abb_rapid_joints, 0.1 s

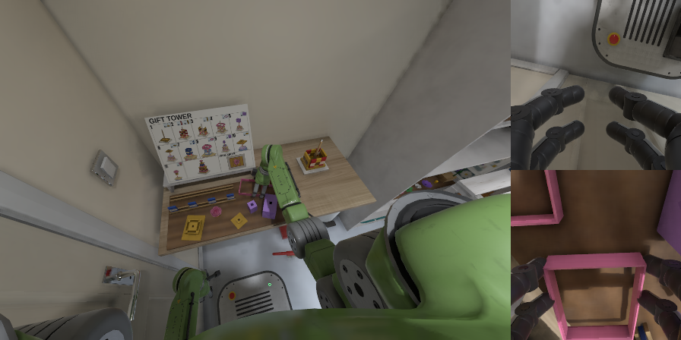R joints -2 -10 58 52 152 118 -16, 525 -136 889, 7 19 -98, -94 35 0, 79, tips 18 -49 147, 18 47 147, -18 47 147, -18 -48 147. L joints -4 -44 18 96 24 -83 39, 196 191 690, 0 0 -100, -98 -20 0, 21, tips 18 18 146, 18 -18 147, -18 -18 147, -18 18 147. Torso joints 782. Base. Head -14 53. Camera 103 -18 1620, 58 -14 -80, -24 -97 0
T_ROB_R: MoveAbsJ [-1.8,-10.0,58.1,52.1,151.5,117.6,-16.0], vmax, fine, tool0;
T_ROB_R: g_MoveTo 79.3;
T_ROB_R: Set_thumb [18.4,-48.7,146.6];
T_ROB_R: Set_index [18.4,46.6,146.7];
T_ROB_R: Set_middle [-18.4,47.1,146.6];
T_ROB_R: Set_ring [-18.4,-48.2,146.6];
T_ROB_L: MoveAbsJ [-3.8,-44.4,18.3,95.9,23.5,-82.6,38.9], vmax, fine, tool0;
T_ROB_L: g_MoveTo 20.5;
T_ROB_L: Set_thumb [18.4,18.4,146.4];
T_ROB_L: Set_index [18.4,-18.1,146.8];
T_ROB_L: Set_middle [-18.4,-18.1,146.8];
T_ROB_L: Set_ring [-18.4,18.0,146.6];
Set_torso [781.9];
Set_base [0.0,0.0,0.0];
Set_head [-13.9,53.3];

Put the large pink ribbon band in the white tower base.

T_ROB_R: MoveAbsJ [-1.8,-11.1,62.6,50.5,150.0,120.4,-17.2], vmax, fine, tool0;
T_ROB_R: g_MoveTo 64.4;
T_ROB_R: Set_thumb [18.4,-34.7,145.8];
T_ROB_R: Set_index [18.4,25.2,144.5];
T_ROB_R: Set_middle [-18.4,26.2,144.5];
T_ROB_R: Set_ring [-18.4,-25.0,144.6];
T_ROB_L: MoveAbsJ [-3.8,-43.8,17.1,96.6,23.6,-82.8,39.0], vmax, fine, tool0;
T_ROB_L: g_MoveTo 20.7;
T_ROB_L: Set_thumb [18.4,18.3,146.4];
T_ROB_L: Set_index [18.4,-17.7,146.9];
T_ROB_L: Set_middle [-18.4,-17.7,146.9];
T_ROB_L: Set_ring [-18.4,17.7,146.9];
